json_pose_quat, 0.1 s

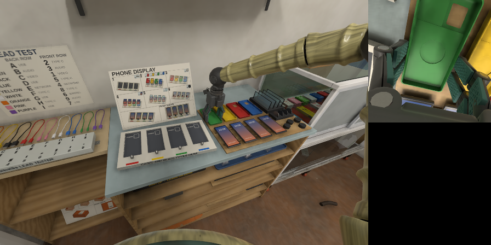R 794 -156 880, 0 0 -100, 33 -94 0, 75. Base. Camera 135 0 1392, 76 0 -65, 1 -100 0
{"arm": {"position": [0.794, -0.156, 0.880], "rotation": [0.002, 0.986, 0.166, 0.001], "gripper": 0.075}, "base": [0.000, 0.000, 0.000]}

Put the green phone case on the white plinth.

{"arm": {"position": [0.792, -0.156, 0.884], "gripper": 0.070}}
